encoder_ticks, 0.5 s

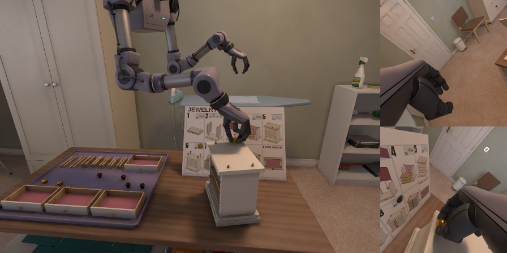R joints 5 12 93 23 -62 -17, 503 -316 1027, -1 1 -100, 96 27 -1, 11, tips 15 34 124, 22 60 125, 5 60 125, -12 41 58, -27 39 53. L joints -3 8 129 6 -83 -1, 447 299 1191, 10 6 -99, -99 8 -10, 25, tips 15 -27 124, 22 -67 125, 5 -66 125, -13 -67 122, -32 -68 110. Torso joints 734. Base. Camera 575 -1016 1329, -30 89 -35, 95 31 -2
2099,2188,3107,2310,1337,1856,11,15,34,124,22,60,125,5,60,125,-12,41,58,-27,39,53,2015,2142,3517,2111,1102,2042,25,15,-27,124,22,-67,125,5,-66,125,-13,-67,122,-32,-68,110,734,0,0,2048

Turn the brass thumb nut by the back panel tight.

2130,2008,3001,1688,1291,2645,0,17,50,119,21,52,123,5,54,122,-11,41,57,-27,39,52,2015,2139,3517,2109,1103,2041,25,15,-27,124,22,-67,126,5,-66,125,-13,-67,122,-32,-68,110,734,0,0,2048
